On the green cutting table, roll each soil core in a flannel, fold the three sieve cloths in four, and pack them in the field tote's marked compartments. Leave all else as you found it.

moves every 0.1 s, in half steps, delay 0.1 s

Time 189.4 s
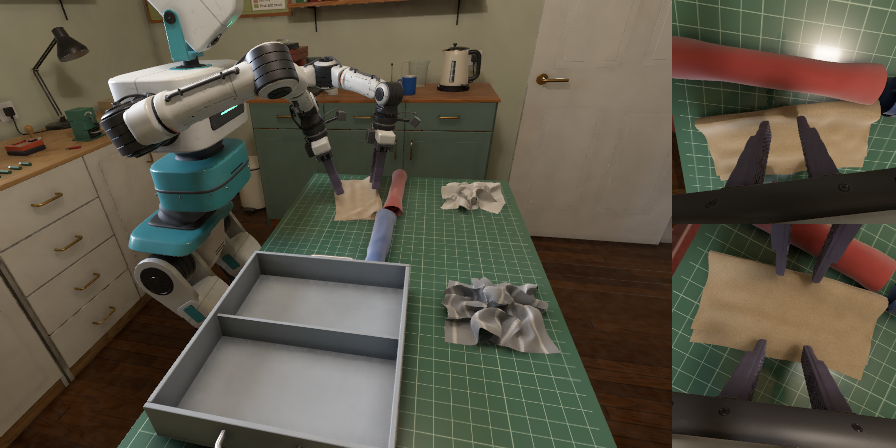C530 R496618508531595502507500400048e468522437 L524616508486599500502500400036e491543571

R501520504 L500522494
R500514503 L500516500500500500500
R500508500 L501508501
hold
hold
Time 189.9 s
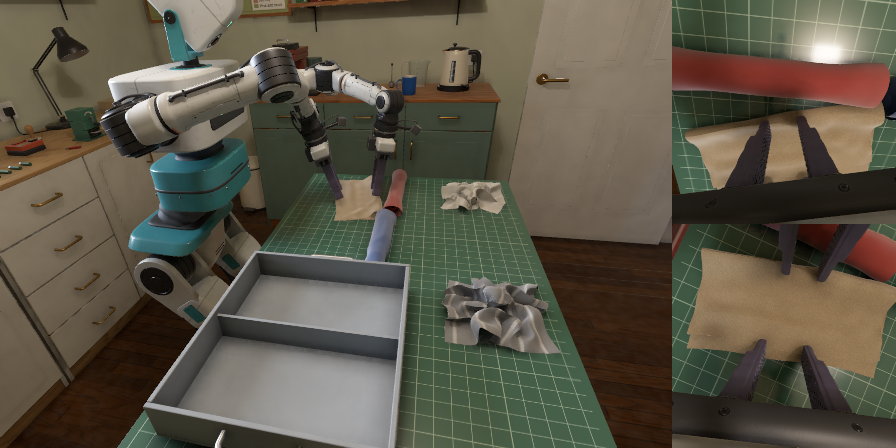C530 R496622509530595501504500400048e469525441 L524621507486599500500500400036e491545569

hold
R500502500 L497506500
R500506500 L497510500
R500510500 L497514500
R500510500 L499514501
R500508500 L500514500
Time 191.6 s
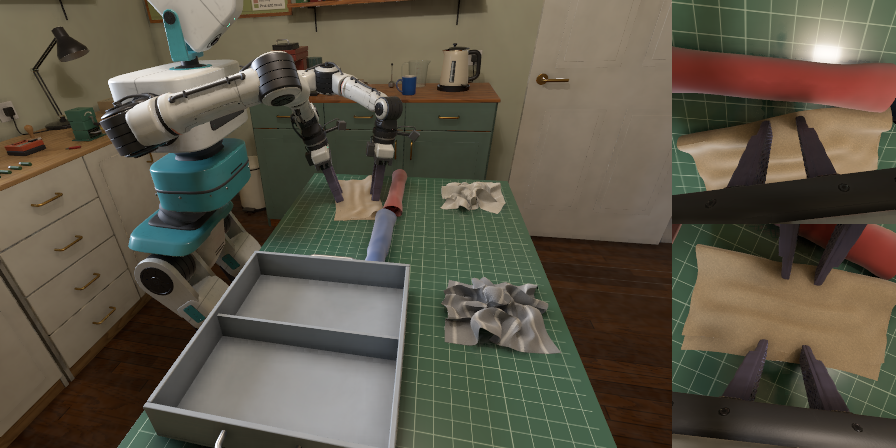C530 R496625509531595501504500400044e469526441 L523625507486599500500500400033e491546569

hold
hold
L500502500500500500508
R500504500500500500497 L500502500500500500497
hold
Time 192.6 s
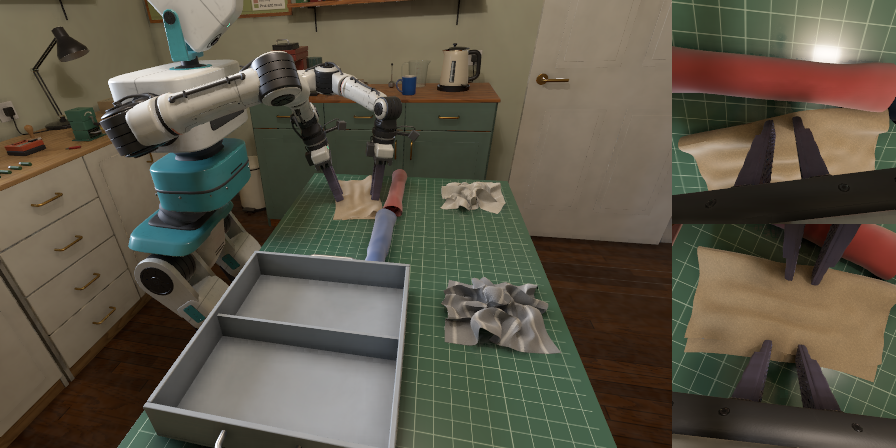C530 R496625509531595502504501400033e469526441 L523625507486599500500500400022e491546569

L500502500500500500497
R499504501500500500497
L500502500500500500497
R499504501499500501497
L500502500500500500497
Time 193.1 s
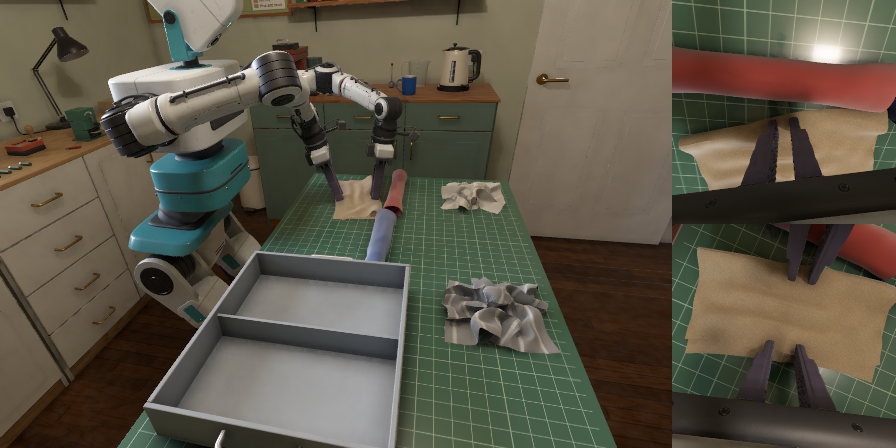C530 R496625509531595501504500400025e469526441 L523625507486599500500500400016e491546569

R499504499501500501497
L501502501500500500497
R499504499500500500497
L500502500500500500497
R499504501500500500497
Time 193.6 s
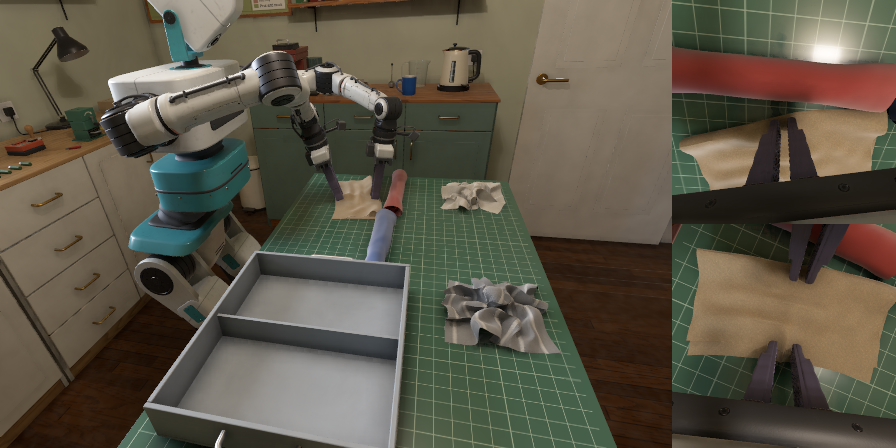C530 R496625509531595501504500400019e469526441 L523625507486599500500500400005e491546569

L500502500500500500497
R499504501499498501497
hold
R500504500501500501497
hold
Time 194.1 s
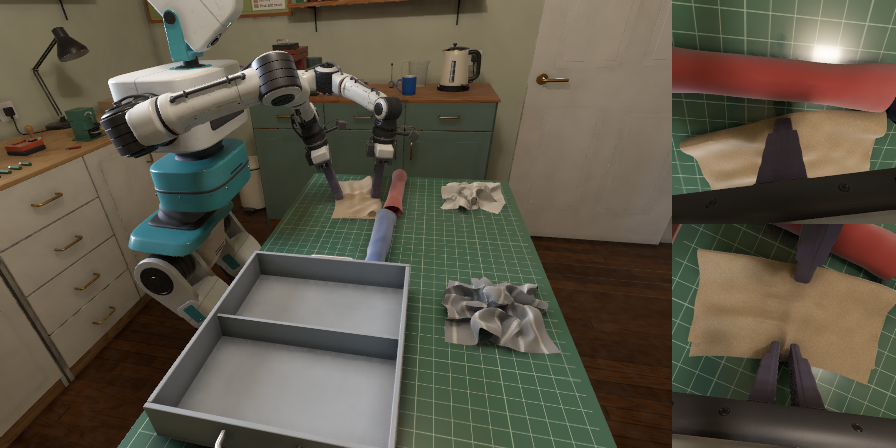C530 R496625509531595501504500400011e469526442 L523625507487599500500500400000e491546569

R500504500500500500497
hold
R499504499500500500497
hold
hold
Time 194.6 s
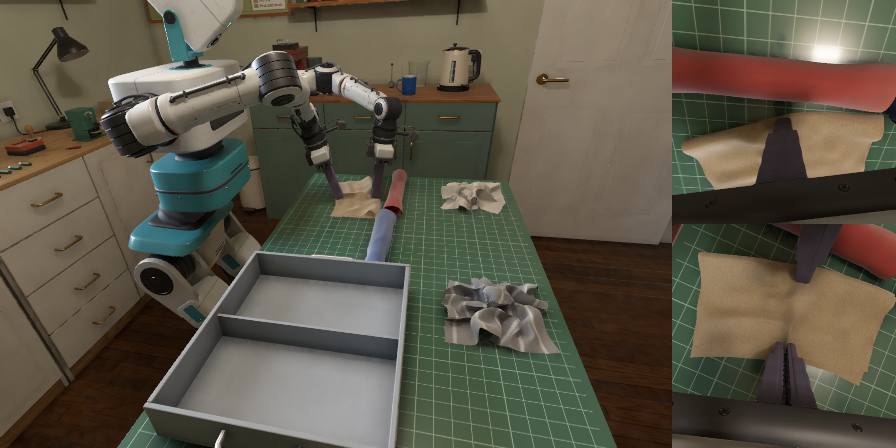C530 R496625509531595502504500400004e469526441 L523625507487599500500500400000e491546569

hold
hold
R497504500499500501508
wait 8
R499500499501500501505 L500492500
R499498499 L500484500
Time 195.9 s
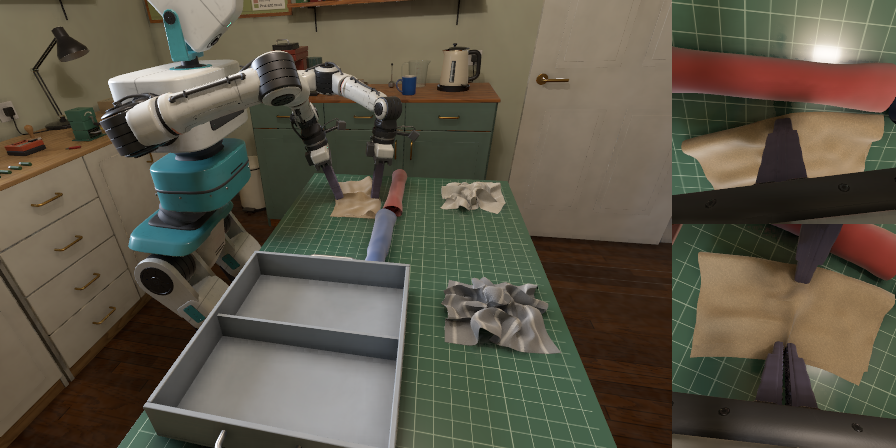C530 R496625509531595501504500400004e469526442 L523625507487599500500500400000e491546569

L500486500
hold
R501500501500500500505
hold
hold
hold
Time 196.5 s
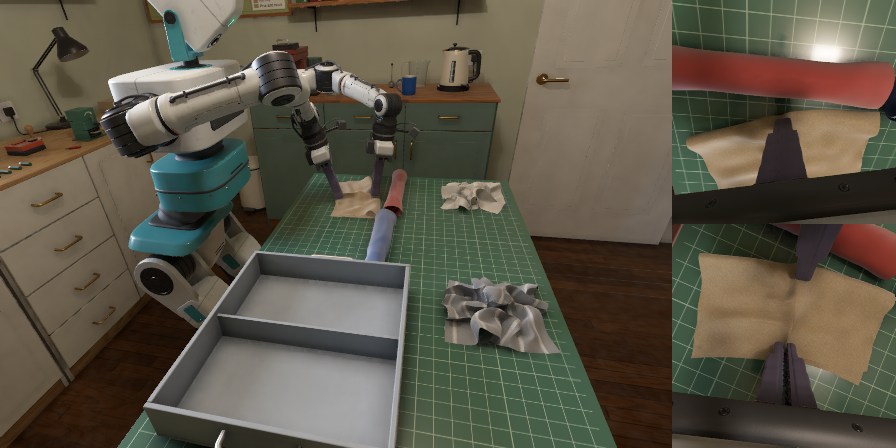C530 R496624509531595502504500400004e469526441 L523623507486599500500500400000e491545569

R500492500 L499494501500500508540
R500482500 L496488501501500516540
R503478500 L496488498499500517540
R504478499 L499492499500500514540
R503482500 L500500500500500508540
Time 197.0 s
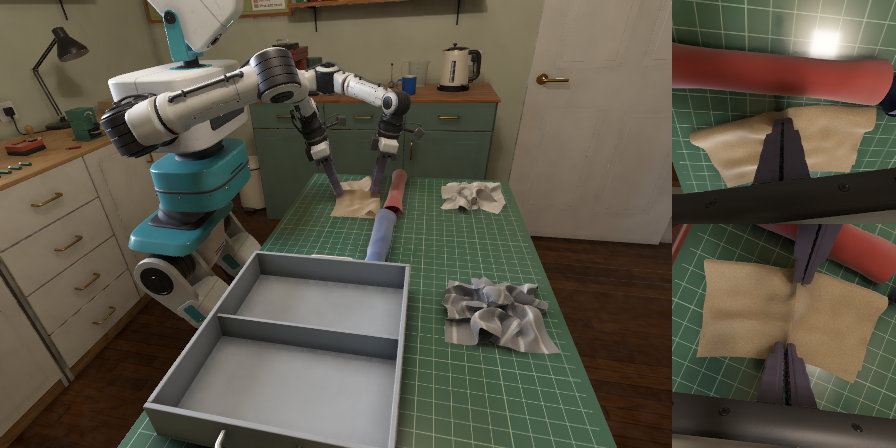C530 R497621509531595502504501400004e469525440 L523621507476597500501500400012e491546566

R501488501 L500504500500500503529
L500504500
R501498499
hold
hold
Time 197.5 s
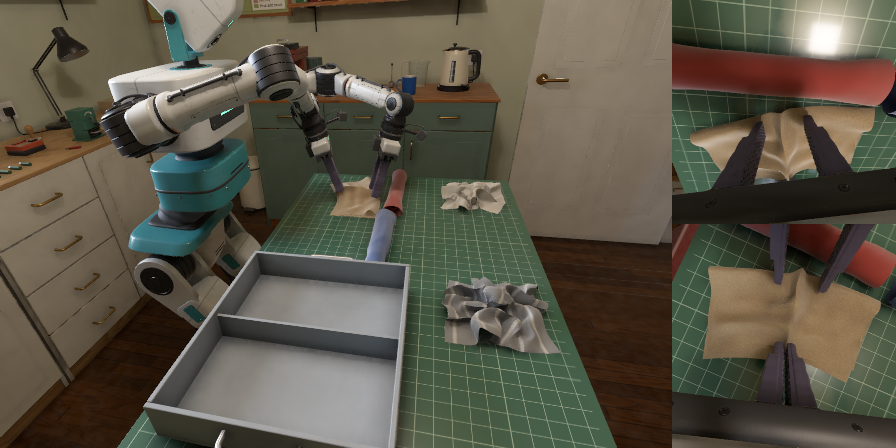C530 R497618509531595502504501400004e468523440 L523621507474596500500500400052e492547564

hold
L497504500500500500495
L494508500
L496512501
L499512501
L500512500500500500495
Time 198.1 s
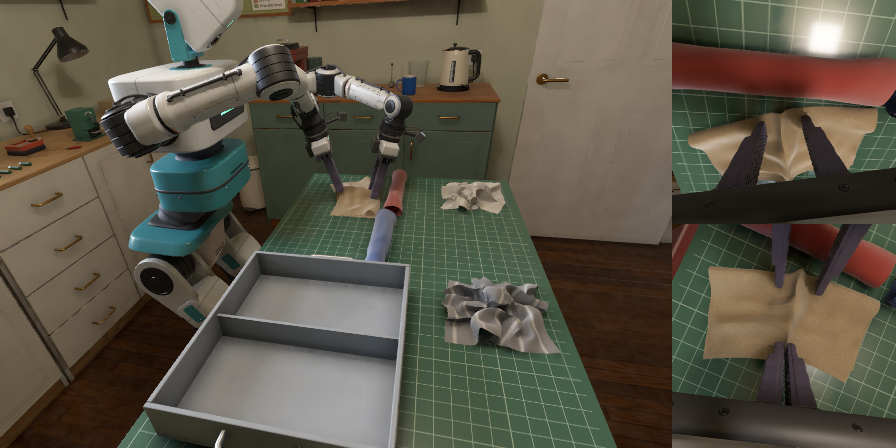C530 R497618509531595502504501400004e468523440 L522623507474597500500500400047e492548565

L500510500
L500506500500500500497
L500504500
hold
hold
L500502500500500500497
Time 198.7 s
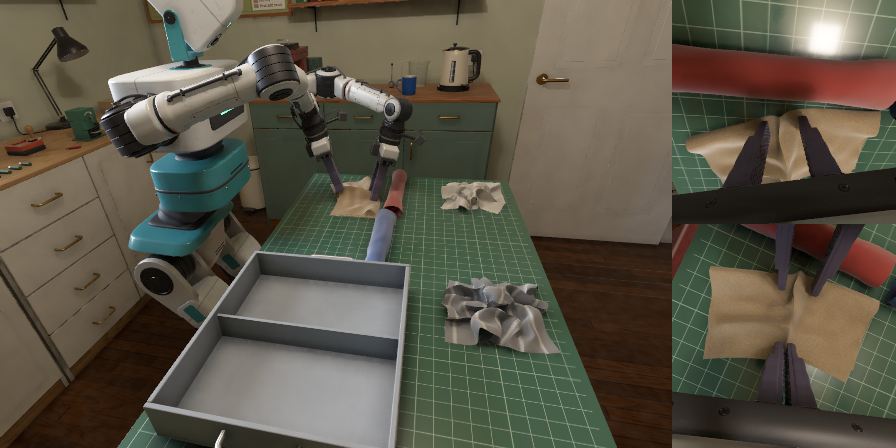C530 R497618509531595502504501400004e468523440 L522625507474597500500500400039e492549565

L500502500500500500508
L500502500500500500497
hold
hold
L500502500500500500497
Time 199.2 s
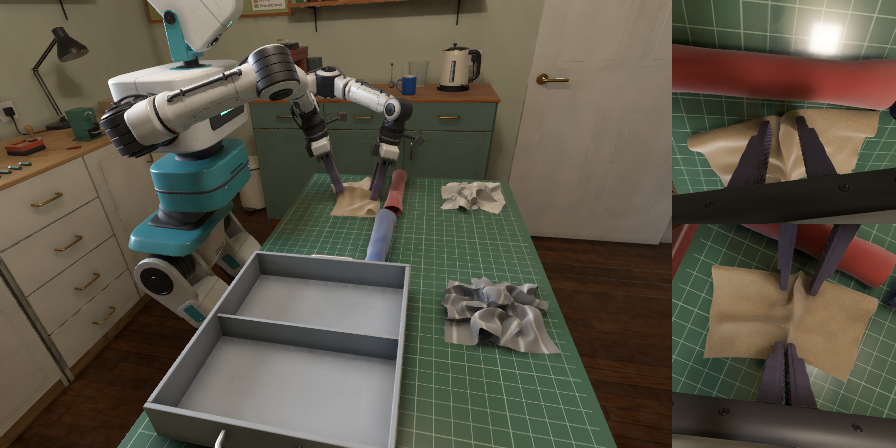C530 R497618509531595502504501400004e468523440 L522625507474597500500500400034e492549565

hold
L500502500500500500497
hold
L500502500500500500497
hold
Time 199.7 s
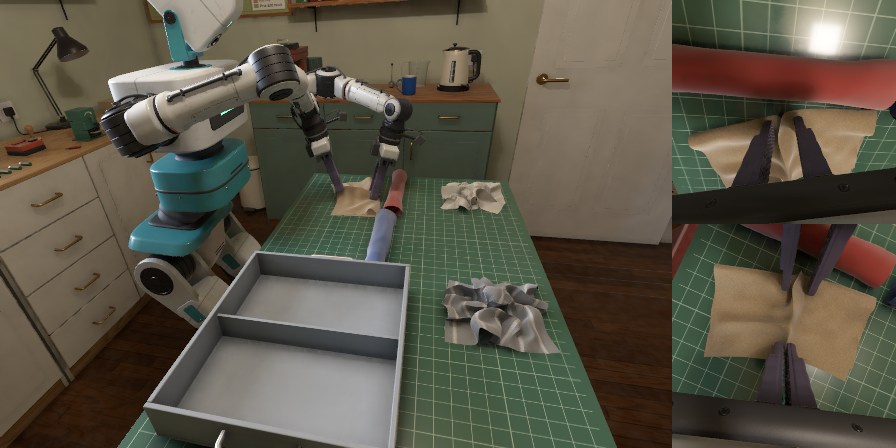C530 R497618509531595502504501400004e468523440 L522625507474597500500500400025e492549565

L500502500500500500497
hold
L500502500500500500497
hold
L500502500500500500497
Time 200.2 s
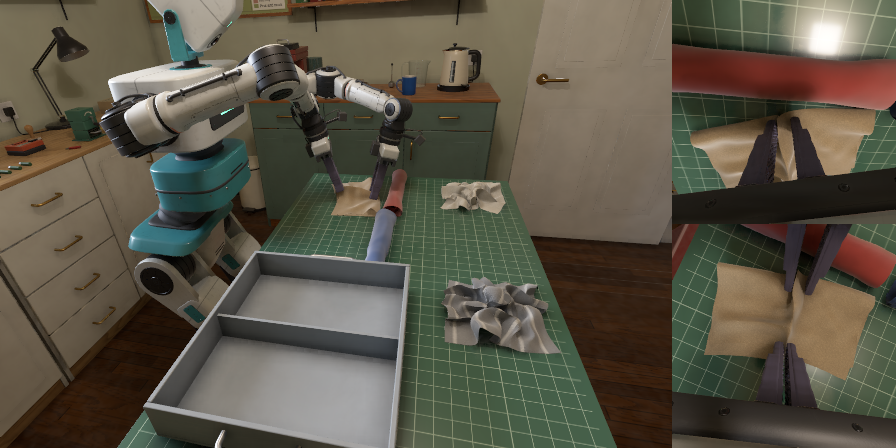C530 R497618509531595502504500400004e468523440 L522625507474597500500500400019e492549565

hold
L500502500500500500497
hold
L499502501500500500497
hold
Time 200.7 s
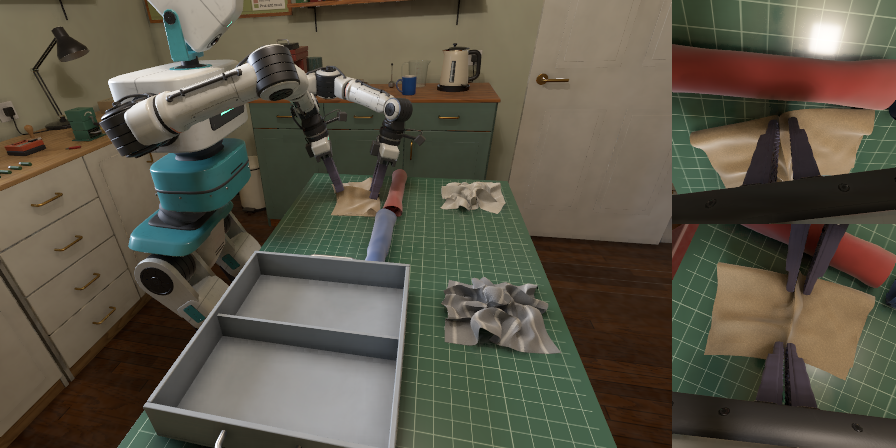C530 R497618509531595502504501400004e468523440 L522625507474597500500500400011e492549565

L500502500500500500497
hold
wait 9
L500500500500500500497
L500498500
L500498500
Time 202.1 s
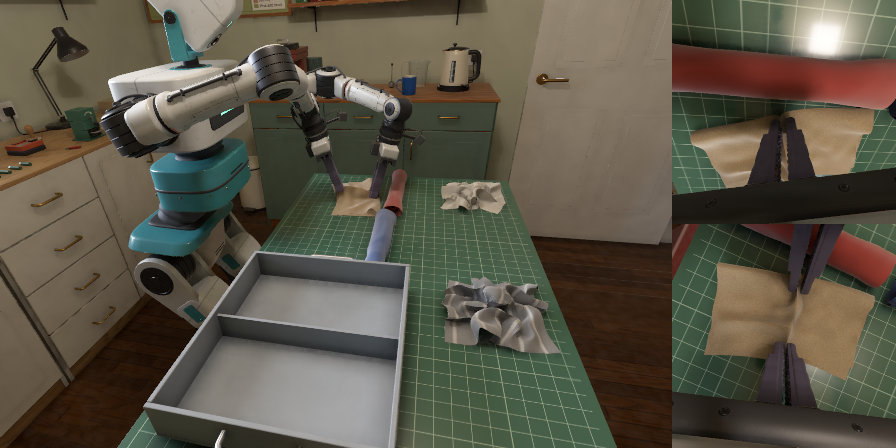C530 R497618509531595502504501400004e468523440 L522625507474597500500500400007e492549565

hold
hold
L500500500500500500497
hold
hold
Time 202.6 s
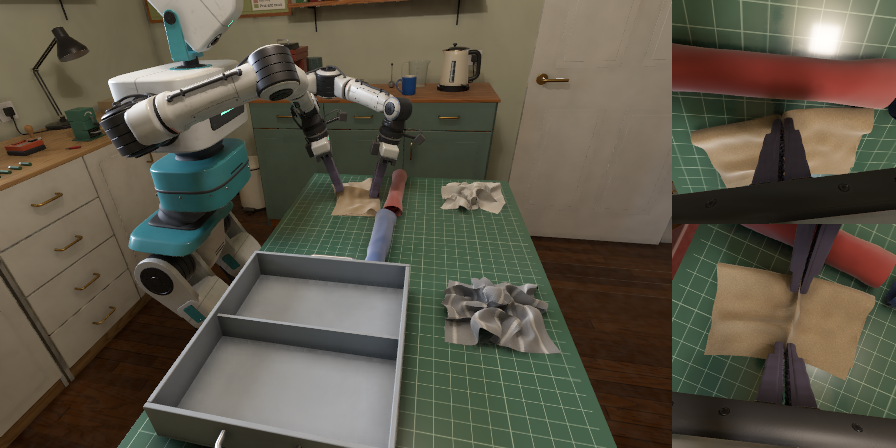C530 R497618509531595502504501400004e468523440 L522624507474597500500500400003e492549565

L500500500501500501505
hold
hold
hold
R499496501 L500492500500502500500
R497492500500502500500 L500484500
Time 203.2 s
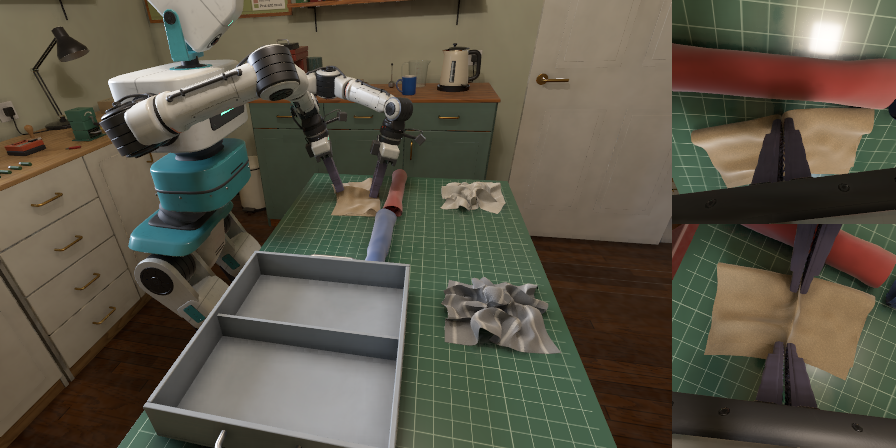C530 R497618509531595502504500400004e468523440 L522624507474596500500500400003e492549564

R499488499500504500500 L500474500499502499500
R499484499500506500500 L500468500500502500500
R499482501e499496501 L500464500500504500500e500476497
R499482501500504500500e494484505 L500462500
R499474499 L501458501500502500500
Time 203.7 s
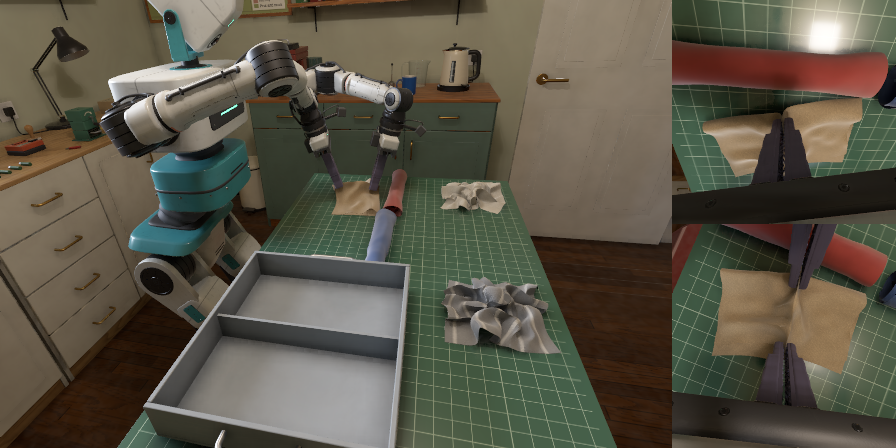C530 R497615509531595501501501400004e468522440 L522617507474597500498500400003e492545565

R499462499 L500454503
R500452500 L500448503
R499444501 L499444501
R499442501 L499442501501498501500
R501444501499498501500 L500444503501496501500
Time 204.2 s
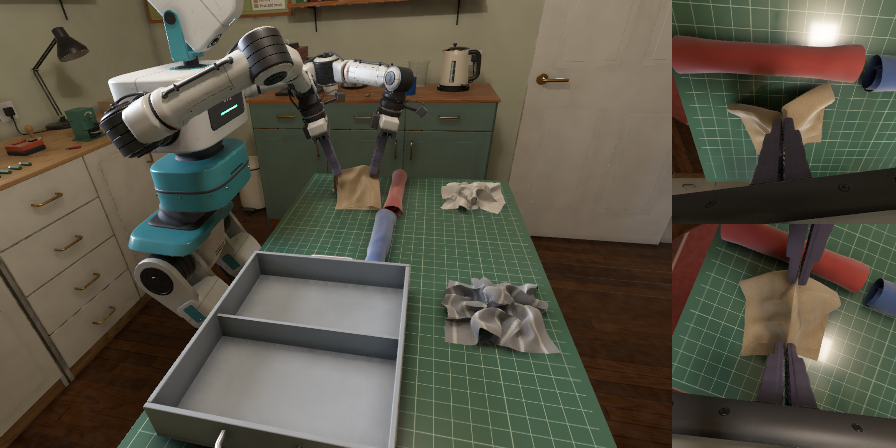C530 R496603509531595500500501400004e465515438 L522603508474597500497500400003e491539566

R508454503499492501500 L502452511500492500500e497472506
R513466505500484500500 L505464520500486500500
R515478508500476500500 L505478526500476500500
R515488508500468500500 L505488531501468501500
R517494509501464499500 L507494534500464500500
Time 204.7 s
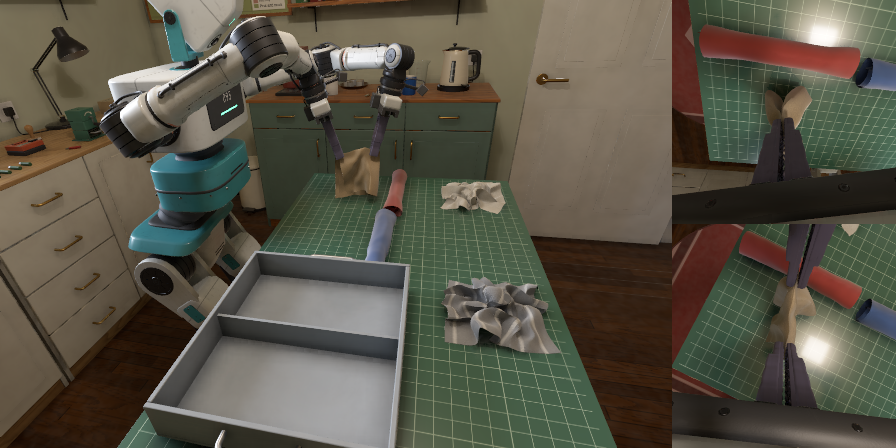C530 R498592510530595503511500401004e464512436 L523592512474597498509500400003e490533569

R518496508501464499500 L509496536500464500500
R520496509500466500500 L507496537500466500500
R520496509500466500500 L507496537500466500500e485492542
R520496509501464499500 L509496536501464501500
R518496508501464499500 L509496536501464501500
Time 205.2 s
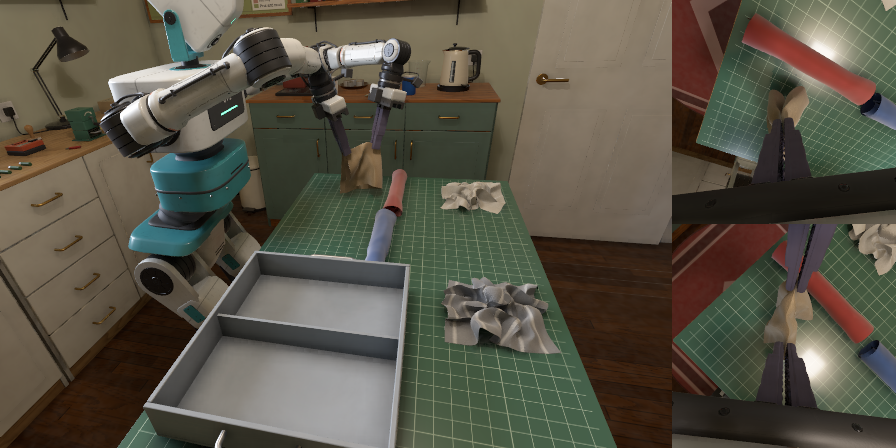C530 R504590512527595513544500410004e466516431 L525590522477597489542500409003e486533581

R518496508500464500500 L509498536500464500500
R517498509500464500500 L507498537500466500500
R521498511500464500500 L506498536500466500500
R525498509500466500500 L506498533500464500500
R527500511500466500500 L506498530500464500500
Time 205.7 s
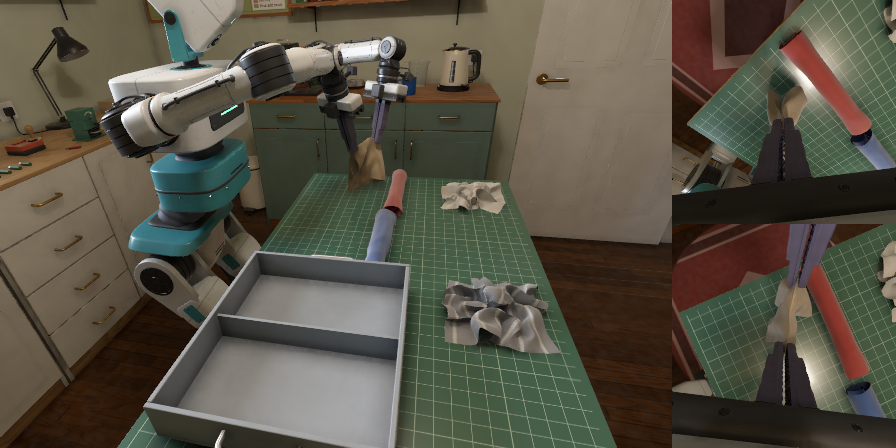C530 R509589515521595523572500431004e468522430 L527590532481597482570500429003e482533592

R531502512501464499500 L506500527500466500500
R531502512501464499500 L506502527500466500500e482498528
R531500512500464497500 L505502528500464500500e479498531
R532500514499464499500 L503500527500464500500e478498529
R531502512499466499500 L503500527500466500500
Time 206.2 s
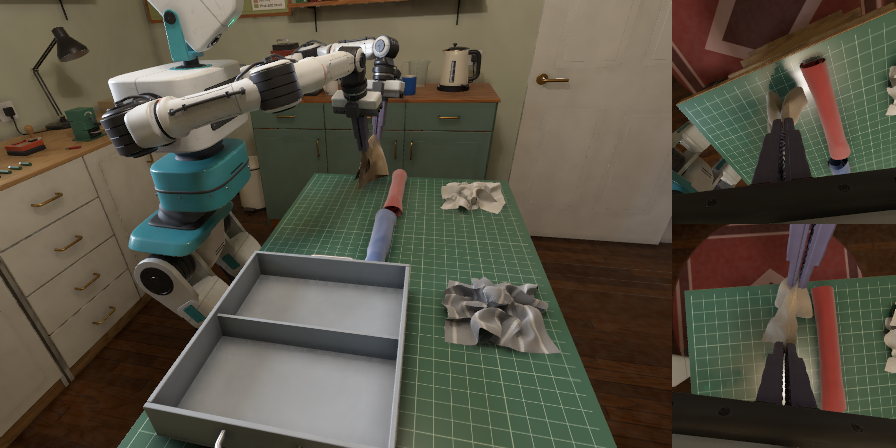C530 R517590518513595529591500459004e470529434 L528590540489597477590500457003e476533601

R525502509501472499500 L504500521500472500500
R517500506501480499500 L504500516500480500500
L501500507
R503500500499498499500
L500500500501500501500
